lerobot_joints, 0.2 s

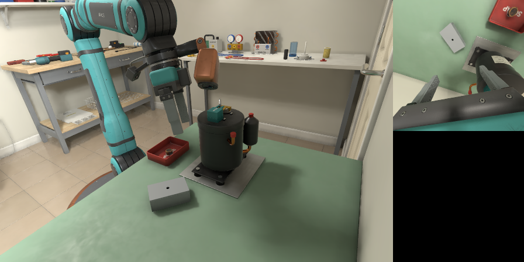R joints 37 -21 116 0 68 -47, 418 -272 194, 23 -17 -96, -15 97 -21, 96. Camera 572 -703 407, -24 86 -46, 97 23 -7
{"j1.pos": 37.4, "j2.pos": -20.6, "j3.pos": 115.7, "j4.pos": 0.3, "j5.pos": 67.9, "j6.pos": -47.3, "grip.pos": 87}

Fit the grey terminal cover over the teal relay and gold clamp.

{"j1.pos": 40.5, "j2.pos": -20.4, "j3.pos": 119.1, "j4.pos": -0.3, "j5.pos": 64.6, "j6.pos": -25.9, "grip.pos": 97}
